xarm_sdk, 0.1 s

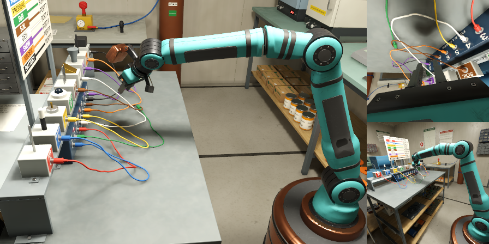R 936 -211 969, 48 -43 -77, 68 74 1, 26. Base. Camera 842 980 1521, -10 -86 -51, -99 9 4
arm.set_servo_cartesian([936.1, -211.1, 969.0, 179.1, 39.7, 136.9])
arm.set_gripper_position(203)
base.move(0.0, 0.0, 0.0)

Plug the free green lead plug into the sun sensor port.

arm.set_servo_cartesian([870.1, -215.2, 928.6, 179.9, 40.0, 114.4])
base.move(0.1, 0.0, 0.0)
